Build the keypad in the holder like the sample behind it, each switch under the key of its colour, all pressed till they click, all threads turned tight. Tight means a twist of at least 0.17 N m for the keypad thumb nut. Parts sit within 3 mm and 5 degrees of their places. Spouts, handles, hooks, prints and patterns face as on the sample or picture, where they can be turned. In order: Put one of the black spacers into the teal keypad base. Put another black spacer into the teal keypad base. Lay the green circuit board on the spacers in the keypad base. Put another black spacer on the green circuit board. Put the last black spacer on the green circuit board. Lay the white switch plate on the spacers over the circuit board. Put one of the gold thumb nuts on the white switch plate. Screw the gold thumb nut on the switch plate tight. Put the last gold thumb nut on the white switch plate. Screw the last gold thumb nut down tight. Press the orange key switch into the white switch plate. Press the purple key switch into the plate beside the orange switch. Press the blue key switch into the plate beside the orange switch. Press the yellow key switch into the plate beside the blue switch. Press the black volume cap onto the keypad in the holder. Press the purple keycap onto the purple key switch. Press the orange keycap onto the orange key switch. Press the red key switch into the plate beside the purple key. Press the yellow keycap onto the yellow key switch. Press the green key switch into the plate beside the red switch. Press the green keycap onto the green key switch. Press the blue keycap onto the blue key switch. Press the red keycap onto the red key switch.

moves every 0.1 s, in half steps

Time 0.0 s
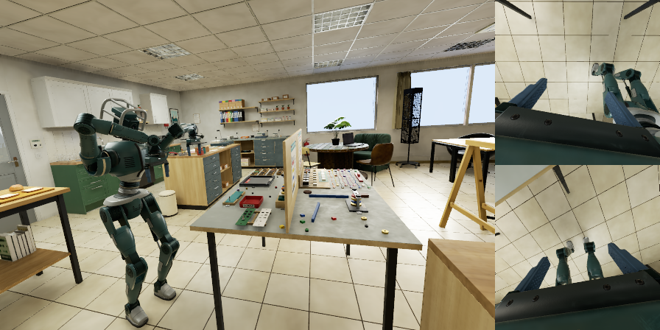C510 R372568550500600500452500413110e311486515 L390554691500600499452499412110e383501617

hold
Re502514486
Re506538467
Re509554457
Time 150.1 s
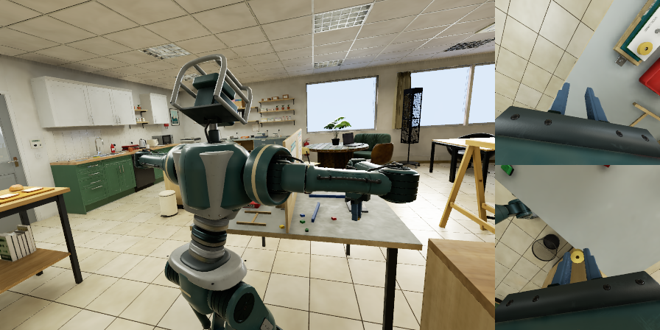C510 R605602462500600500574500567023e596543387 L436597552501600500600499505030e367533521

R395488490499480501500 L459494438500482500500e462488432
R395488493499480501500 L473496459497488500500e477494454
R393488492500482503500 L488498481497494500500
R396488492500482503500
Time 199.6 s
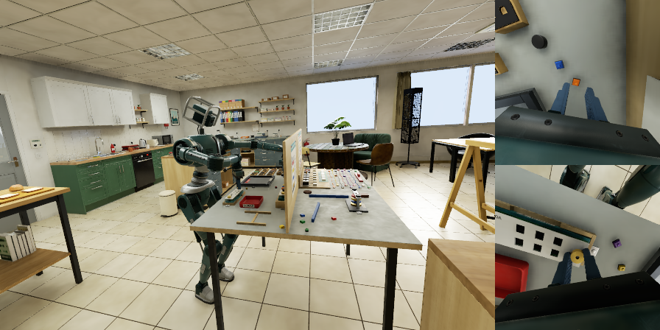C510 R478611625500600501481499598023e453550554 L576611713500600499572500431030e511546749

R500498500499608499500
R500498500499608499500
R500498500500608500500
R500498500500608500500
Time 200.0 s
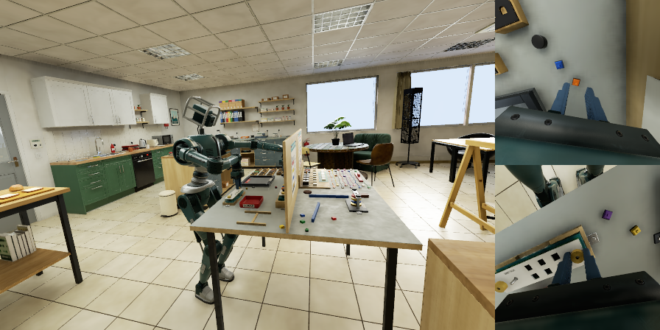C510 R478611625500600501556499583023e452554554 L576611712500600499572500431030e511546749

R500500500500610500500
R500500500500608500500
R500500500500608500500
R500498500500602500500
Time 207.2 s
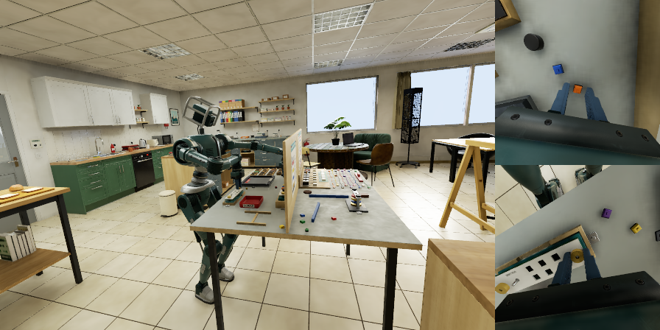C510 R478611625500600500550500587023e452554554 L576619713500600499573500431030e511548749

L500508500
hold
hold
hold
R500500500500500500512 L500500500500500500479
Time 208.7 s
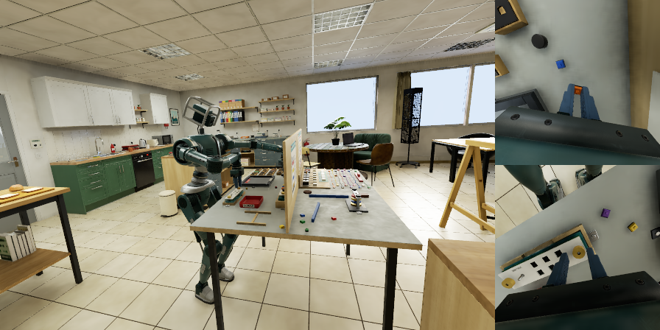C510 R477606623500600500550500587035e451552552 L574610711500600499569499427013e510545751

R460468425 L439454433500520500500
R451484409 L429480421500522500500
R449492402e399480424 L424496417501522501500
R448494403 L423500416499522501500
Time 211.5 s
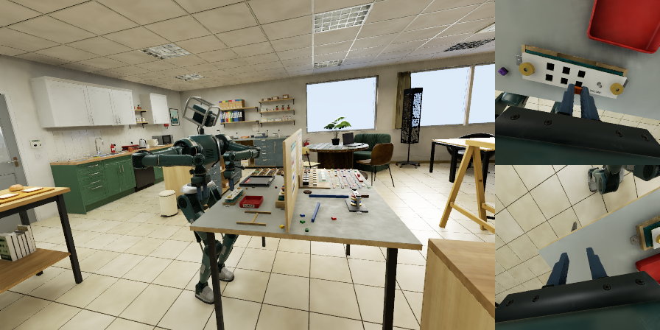C510 R433597541500600500550500587035e358536535 L467603601500600500471500404013e510552663

hold
hold
hold
hold
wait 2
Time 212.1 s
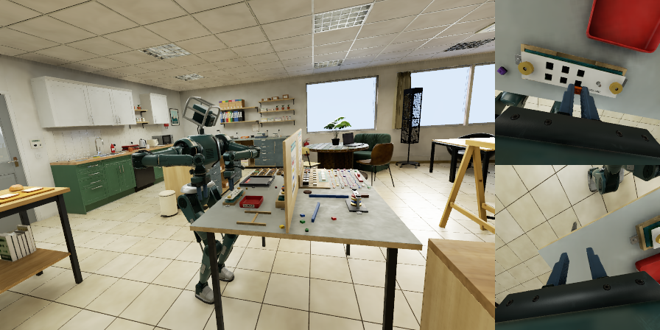C510 R433597541500600500550500587035e358536535 L467603601500600500471500404013e510552663

L500514500500502500500
L499524499
L499528499
L499524499
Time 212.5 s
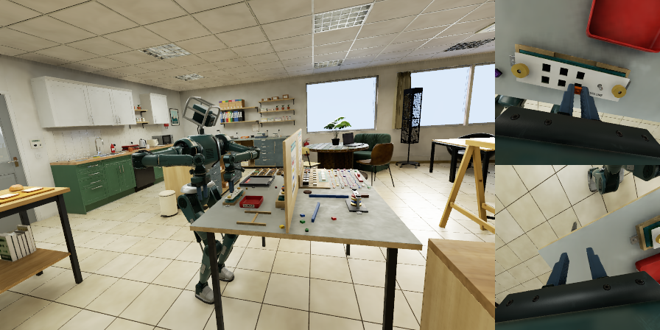C510 R433597541500600500550500587035e358536535 L467608601500600500470500405013e510553663

L500520500
L500514500
hold
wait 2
L500508500500502500490
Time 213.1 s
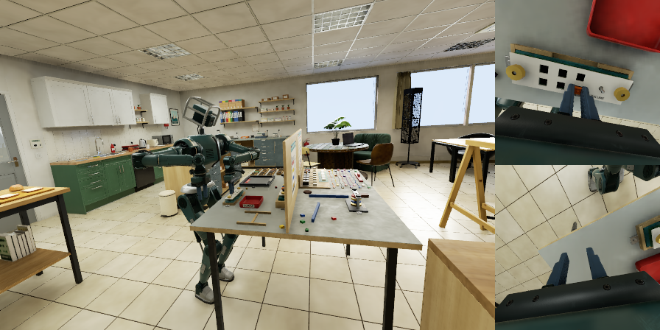C510 R433597541500600500550500587035e358536535 L466610601500600500470500405013e510555663

L501514501
L501522501500500500500
L501528501
hold
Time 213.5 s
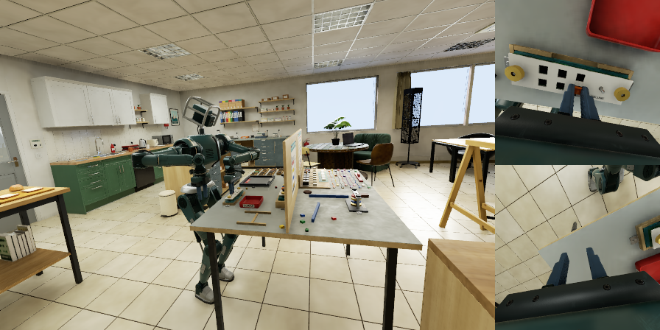C510 R433597542500600500550500587035e358536535 L466610601500600499470499405013e510555663

hold
L501514501
L501504501
L501502501
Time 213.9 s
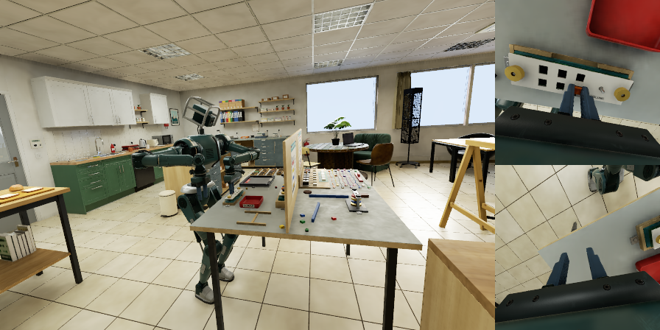C510 R433597541500600500550500587035e358536535 L466610601500600499470499405013e510555663

hold
hold
hold
R500502500500500500496 L500502500500500500510
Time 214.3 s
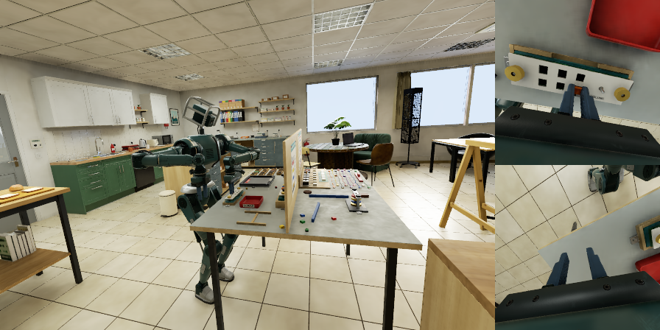C510 R433597541500600500550500587035e358536535 L466610601500600499470499405013e510555663

L500502500500500500506
hold
hold
R502500504500502500500 L500498500
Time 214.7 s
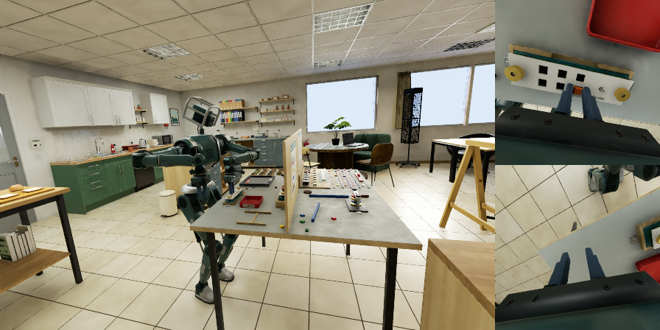C510 R433597541500600500550500587031e358536535 L467610601500600499470499405019e510555663

R508502524500504500500 L500484500
R520504549500506500500 L503468503500498500500
R530508574500508500500 L519458523500488500500
R536508590500512500500 L537458548500476500500
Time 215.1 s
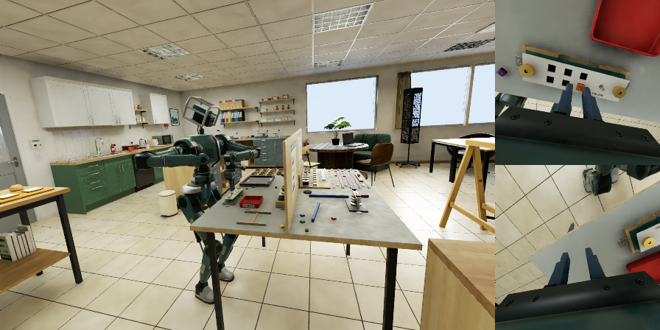C510 R437598553500600500554500584031e364537533 L469604604500600499475499403019e511552664

R540510602500512500500e589514468 L554472571500468500500
R540510602500512500500 L563488585500466500500
R540510602500514500500 L568500592501466501500
R540510602500514500500 L569500593501466501500
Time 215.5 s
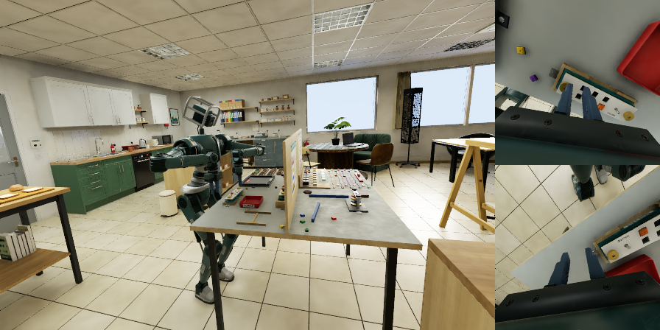C510 R446600574500600500562501579031e385541527 L482601621500600499499499400019e520551683

R540510602500514500500 L570500592501466501500
R540510602501514499500e638520512 L570500592500466500500
R540510602503514500500e637522528 L569500593500466500500
R541508600500512500500e638526542 L569500593501468499500
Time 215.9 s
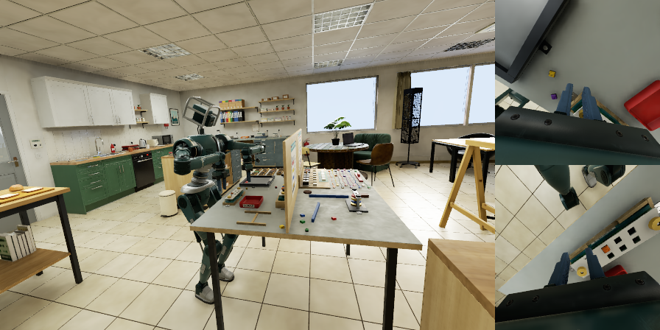C510 R455602595500600500569500572031e414546529 L497601640500600499524499403019e524550709

R541508600500512500500e631526555 L569500590503468500500
R540510602500512500500e623520564 L569502590501466501500
R540510602501514499500 L568500592500466500500
R540510602501514499500 L568500592500466500500
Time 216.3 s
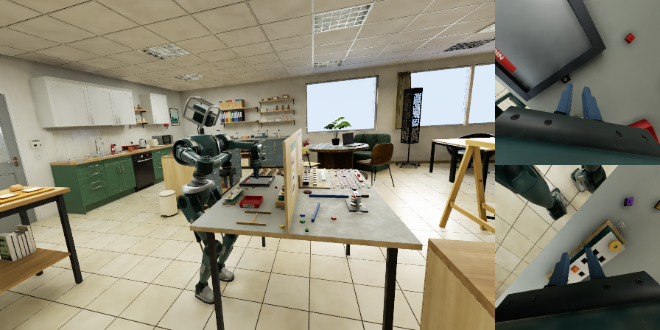C510 R463604617500600500576500566031e440551542 L512601659500600499547499411019e519548732

R540510602501512499500 L569498590500466500500
R540510602500512500500 L570500592500466500500
R538512600501512501500 L569500593501468499500
R537516593503512500500 L569500593501468499500
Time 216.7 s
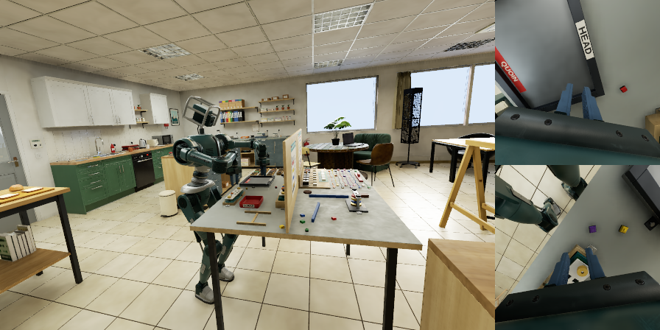C510 R472607638499600500581501558031e458555562 L527601678500600499566499425019e510545750

R527528571501510499500 L568500592501466501500
R518536546501508499500 L568500592501466501500
R509528522 L569498590500466500500
L568498589501468499500
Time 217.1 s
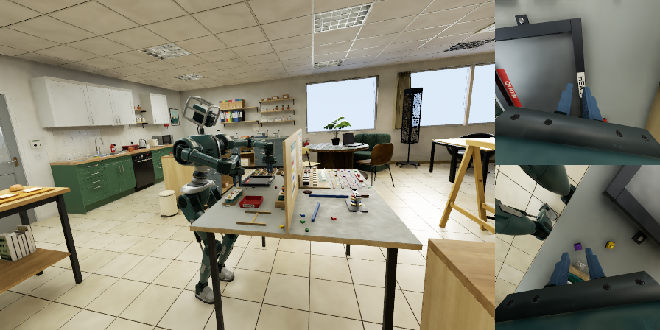C510 R475612646500600500584500554031e462559572 L541601697499600499583500444019e502542760

L566500591501468499500
R501498499500500500500 L566500591501468499500
L556500575500472500500
R500500500 L545500560500478500500
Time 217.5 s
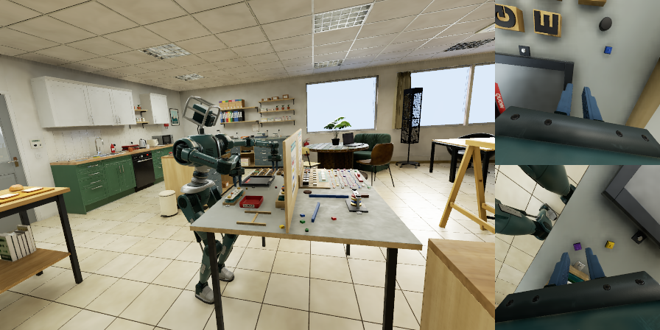C510 R475612646500600500584500554031e462559572 L554601714499600499593500463019e498541764

L525500531500488500500
hold
hold
hold
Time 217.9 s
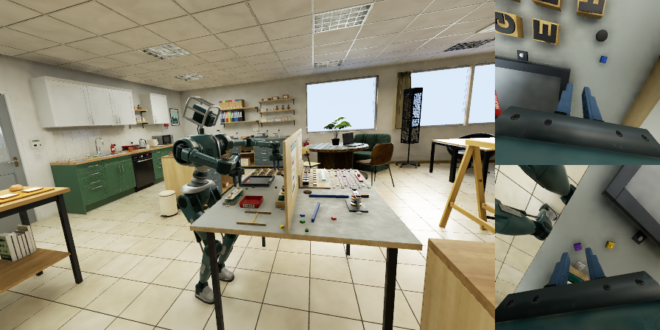C510 R475612646500600500584500555031e462559572 L556601717499600499594500466019e498541764

L500500500
hold
R500502500
R499518501
R500534503500498500500
R500538503
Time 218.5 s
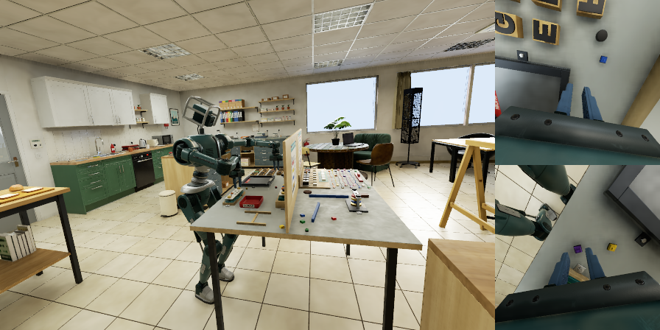C510 R475615646500600500584500555031e462560572 L556601717499600499594500466019e498541764

R499534501
R499522501
hold
hold
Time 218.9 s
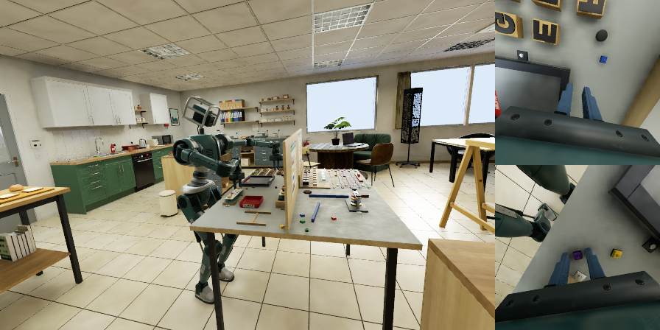C510 R475620647500600500583500555031e461563573 L556601717499600499594500466019e498541764

hold
R500498500
hold
R500498500
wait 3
R501500499500500500479 L500500500500500500511
hold
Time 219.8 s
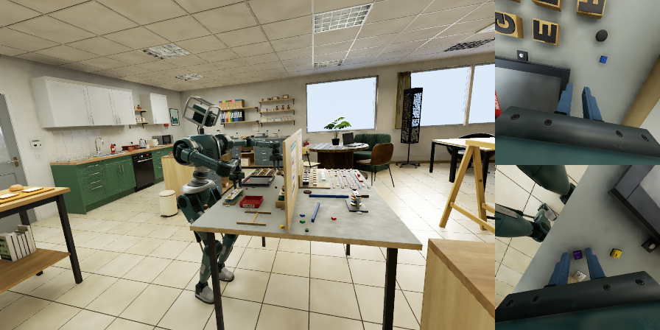C510 R475620647500600500583500555029e461563573 L556601717499600499594500466023e498541764

hold
hold
hold
hold
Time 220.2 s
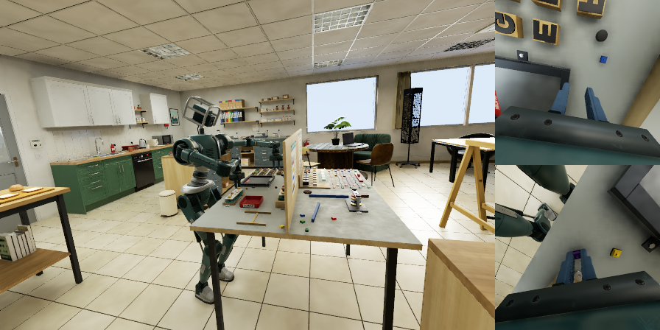C510 R475620647500600500583500555014e461563573 L556601717499600499594500466030e498541764

R500484500500496500500 L512504505
R499458499500492500500 L532510516
R499432486500482500500 L556518527
R498420463500472500500 L574526535e531508469
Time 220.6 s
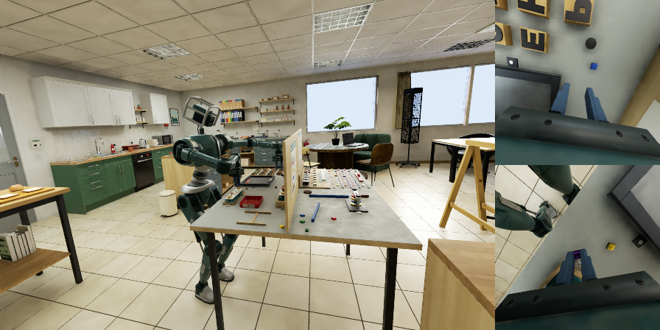C510 R475610645500600500578500563013e462558571 L565604721499600499594501466030e501542762

R499430434500464500500 L568534532
R496454407499462501500 L552542523501500499500
R495478393499460501500 L529538513
R497492388500460500500
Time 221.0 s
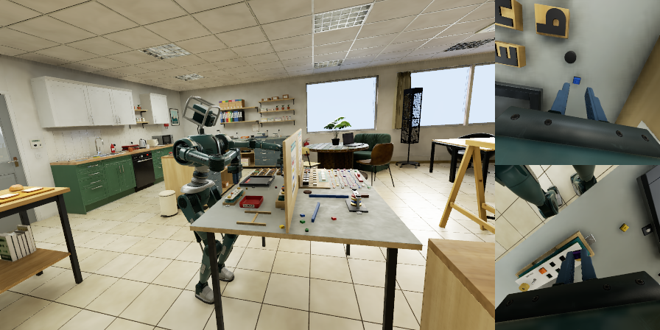C510 R474601625500600500558500582013e454550556 L574612725499600499594501466030e506545755

R498500387500462500500
R496502385499462501500
R497506400499464501500 L500500500
R498516422500470500500
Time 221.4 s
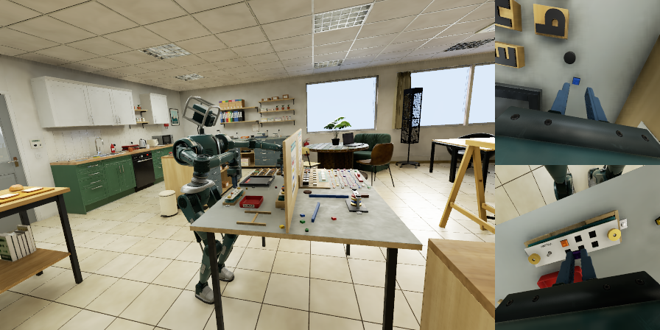C510 R473602603500600501534499594013e437548539 L574611725500600500594500466030e506545755

R499518450500480500500e459492473
R501510479e486496492
Re499498499
hold
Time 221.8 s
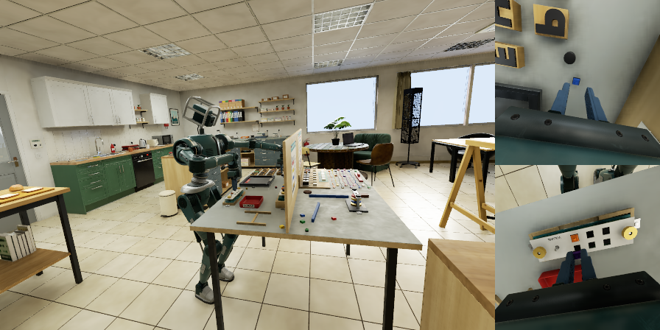C510 R473604599500600501529500596013e432547536 L574612725500600500594500466030e506545755

hold
hold
R500512500
R500524500
R501530499
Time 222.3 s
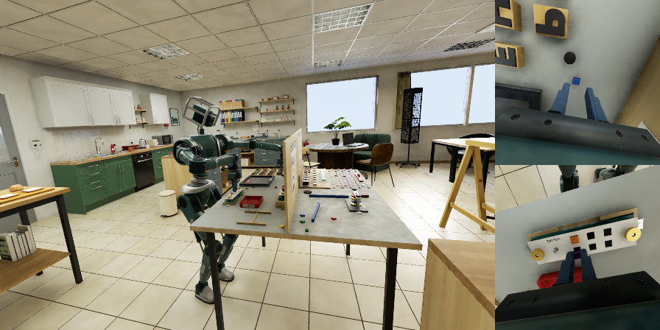C510 R473607599499600501529500596013e432548536 L574611725500600500594500466030e506545755

R501524499
R500518500
R500514500
R500508500
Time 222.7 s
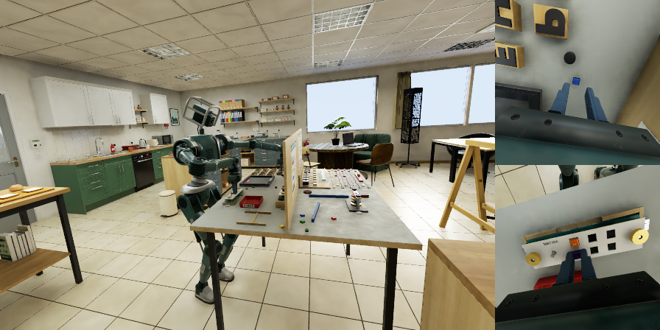C510 R473611599500600501529500596013e431551537 L574611725500600500594500466030e506545755

R500504500
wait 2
R500508500500500500490
R500514500
R500522500
R500526500
